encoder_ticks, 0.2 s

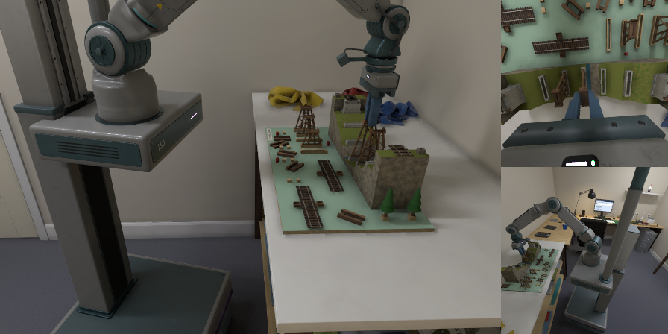R joints 5 49 28 82 -25 56 13, 647 121 135, 0 0 -100, -26 97 0, 15. Torso joints 555. Base. Camera 548 -745 440, -21 86 -47, 97 23 0
2108,2606,2361,2976,1762,2681,2200,15,555,0,0,2048

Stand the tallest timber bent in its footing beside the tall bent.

2109,2608,2362,2980,1761,2674,2197,13,555,0,0,2048
